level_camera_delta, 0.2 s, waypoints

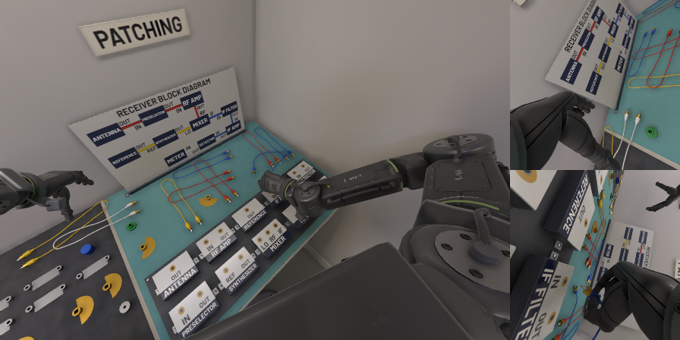R 52 526 381, 5 58 82, -100 0 6, 1, tips 15 28 90, 16 47 91, 6 38 53, -9 36 47, -18 35 43. L -436 402 233, -17 99 -2, 11 0 -99, 81, tips 13 10 103, 18 -89 104, 3 -90 105, -11 -90 102, -24 -88 86. Base. Head -22 51. Camera 1454, 0 78 63, 100 0 0

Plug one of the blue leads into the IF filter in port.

R502514505501500499499t501511495i503487491m500500500r500499500l500500500 L500500500500500500500 B500500500
